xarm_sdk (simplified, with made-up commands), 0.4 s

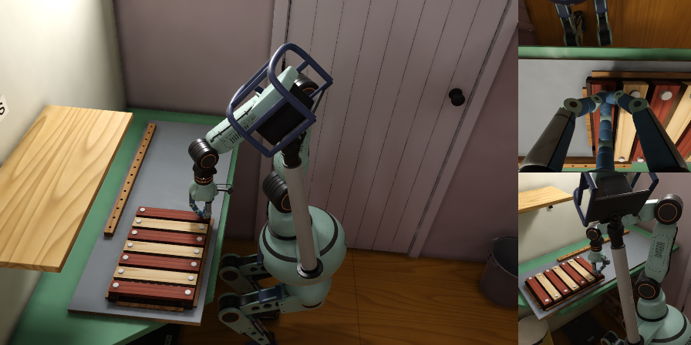R 249 93 73, 0 0 -100, 58 82 0, 0, tips 0 -4 146, 6 4 147, -5 5 146. Base. Camera 182 1256 1262, -7 -76 -65, -100 3 6
arm.set_servo_cartesian([248.8, 92.9, 73.1, 179.9, 0.1, 144.6])
arm.set_gripper_position(0)
arm.move_thumb(0.0, -4.4, 146.3)
arm.move_index(6.5, 4.3, 146.5)
arm.move_middle(-4.6, 4.9, 146.4)
base.move(0.0, 0.0, 0.0)

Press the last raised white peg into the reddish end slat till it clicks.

arm.set_servo_cartesian([245.7, 91.7, 102.2, 180.4, -0.1, 144.7])
arm.set_gripper_position(305)
arm.move_thumb(0.0, -37.7, 147.4)
arm.move_index(32.2, 18.0, 146.7)
arm.move_middle(-33.2, 19.2, 146.5)
base.move(0.2, 0.0, 0.0)
